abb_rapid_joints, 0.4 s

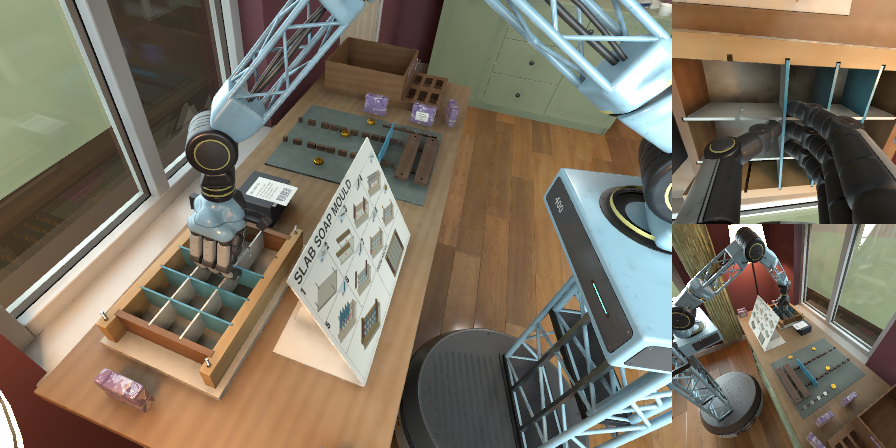R joints 19 55 28 91 -26 39 -57, 802 32 89, 3 12 -99, 25 96 12, 3, tips 0 -15 175, 30 11 178, 0 11 177, -30 11 178. Torso joints 603. Base. Camera 549 500 726, 4 -70 -72, -99 -12 6
MoveAbsJ [19.0,55.1,28.3,91.0,-26.4,38.8,-56.6], vmax, fine, tool0;
g_MoveTo 2.9;
Set_thumb [0.0,-14.9,174.8];
Set_index [30.3,11.3,177.9];
Set_middle [0.0,11.3,177.3];
Set_ring [-30.3,11.2,177.6];
Set_torso [602.9];
Set_base [0.0,0.0,0.0];

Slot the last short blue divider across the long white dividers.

MoveAbsJ [21.4,50.2,29.0,93.8,-24.3,40.5,-55.6], vmax, fine, tool0;
g_MoveTo 8.2;
Set_thumb [0.0,-17.0,175.3];
Set_index [30.3,15.0,178.4];
Set_middle [0.0,14.0,177.9];
Set_ring [-30.3,14.7,178.2];
